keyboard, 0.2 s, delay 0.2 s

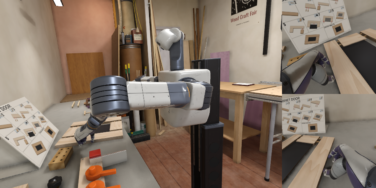R -381 368 1070, 10 74 -66, -99 0 -16, 24, tips 13 19 124, 14 74 125, 7 43 74, -10 40 66, -22 39 60. L -324 366 712, -8 91 42, 98 0 18, 25, tips 13 -18 125, 14 -73 125, 6 -44 74, -10 -40 66, -21 -39 60. Base. Camera 386, -1 18 98, 100 8 0

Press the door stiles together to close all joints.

R> d1 r4 s2 thumb 2 0 0 L> w2 x1 thumb 1 -1 -1
